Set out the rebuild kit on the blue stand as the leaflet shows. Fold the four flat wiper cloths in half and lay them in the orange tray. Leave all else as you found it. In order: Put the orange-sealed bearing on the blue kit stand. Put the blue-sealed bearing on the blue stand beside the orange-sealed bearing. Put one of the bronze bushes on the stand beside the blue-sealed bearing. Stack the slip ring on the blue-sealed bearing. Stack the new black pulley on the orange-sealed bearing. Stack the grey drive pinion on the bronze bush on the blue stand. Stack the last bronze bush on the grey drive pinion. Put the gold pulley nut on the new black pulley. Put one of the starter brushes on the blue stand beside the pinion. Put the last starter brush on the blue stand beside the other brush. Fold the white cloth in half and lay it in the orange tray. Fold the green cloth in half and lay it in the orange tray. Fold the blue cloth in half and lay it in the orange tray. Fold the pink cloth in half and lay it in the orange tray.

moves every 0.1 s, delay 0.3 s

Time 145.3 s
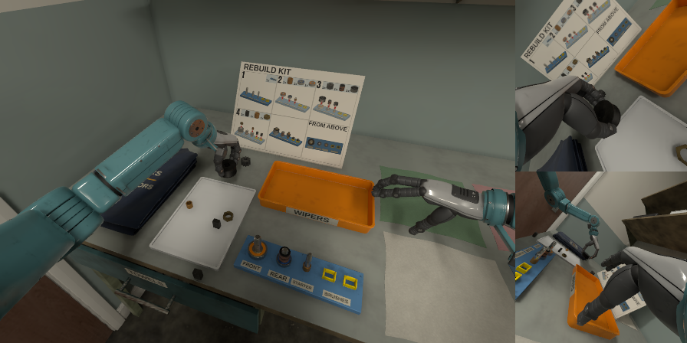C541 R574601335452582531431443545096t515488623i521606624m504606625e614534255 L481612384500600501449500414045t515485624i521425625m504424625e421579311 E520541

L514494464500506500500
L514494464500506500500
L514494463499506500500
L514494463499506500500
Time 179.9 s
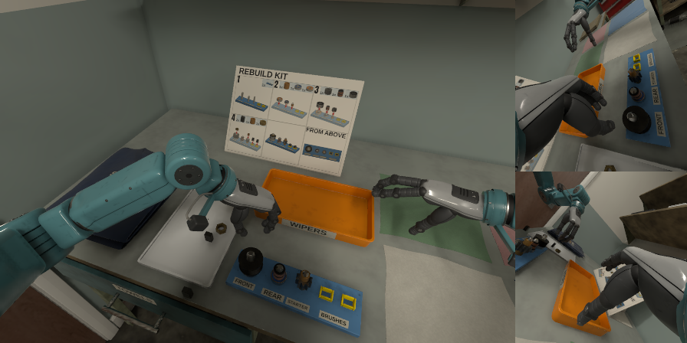C541 R574601335452582531431443544096t515488623i521606624m504606625e614534255 L498608330500600500403500476034t515478624i522429626m504428625e411583304 E520541

L476502519500516500500
L480504516500515500500
L482507514500513501500
L484515513
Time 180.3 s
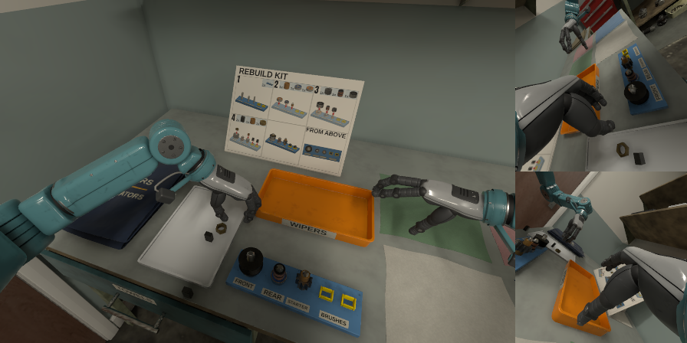C541 R574601335452582531431443544096t515488623i521606624m504606625e615534255 L487608339500600500400500499034t515478624i522429626m504428625e406578304 E520541

L486522511
L489524508
L493521505501500500500
L496515502
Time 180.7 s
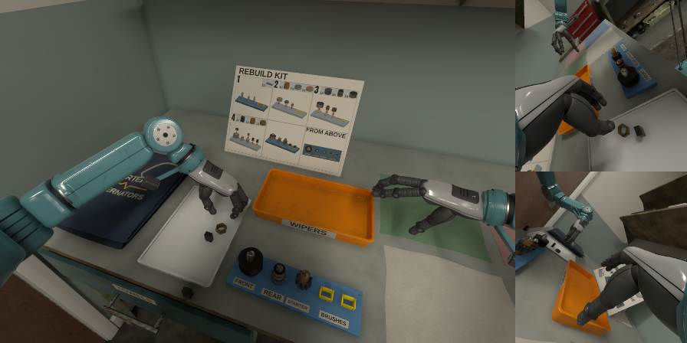C541 R574601335452582531431443545096t515488623i521606624m504606625e614534255 L480613345500600499401500513034t515478624i522429626m504428625e405577305 E520541

L498509501
hold
hold
L500500500
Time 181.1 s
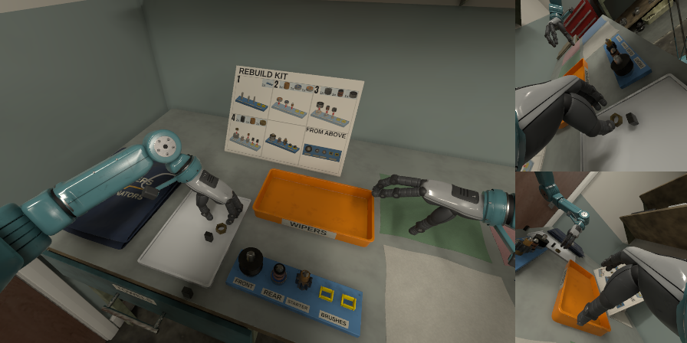C541 R574601335452582531431443544096t515488623i521606624m504606625e614534255 L477621347500600500401500513034t515478624i522429626m504428625e405579303 E520541

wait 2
L500501500
L500502500
L500505500
L500508500
L501511500499500500500
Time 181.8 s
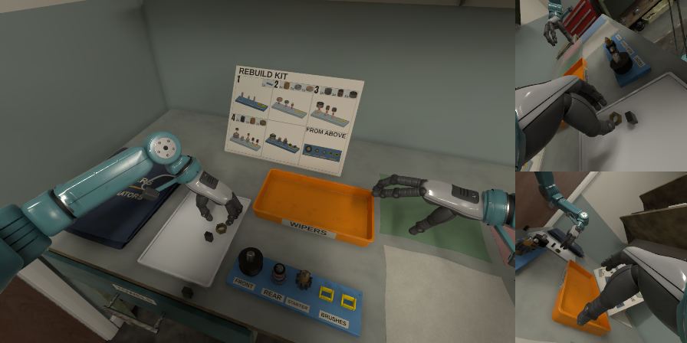C541 R574601335452582531431443544096t515488623i521606624m504606625e614534255 L477621347500600500401500513034t515478624i522429626m504428625e405579302 E520541

L501513500
L500513500
L500511500
L500509500
